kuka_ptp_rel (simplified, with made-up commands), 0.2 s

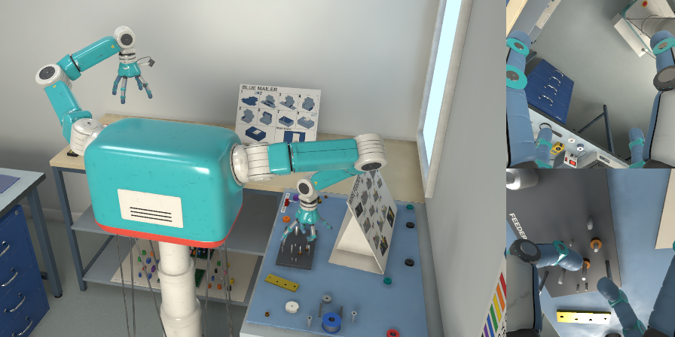R joints 58 90 -105 132 -121 49 30, 241 -399 81, -1 1 -100, -82 -57 1, 23, tips 0 -19 111, 95 0 109, 0 18 111, -96 0 109. L joints 92 73 -55 99 -69 113 -37, 416 308 486, 0 0 -100, 0 -100 0, 126, tips 0 73 123, 73 0 123, 0 -73 123, -73 0 123. Torso joints 599. Base. Camera -1201 -575 1175, 84 22 -49, 25 -97 0

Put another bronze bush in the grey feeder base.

R: PTP_REL {A1 0.08, A2 -1.35, A3 2.20, A4 2.67, A5 -0.45, A6 3.07, A7 10.62}
R: GRIP(23.8)
L: PTP_REL {A1 0.13, A2 -0.05, A3 0.01, A4 0.00, A5 0.07, A6 0.09, A7 0.12}
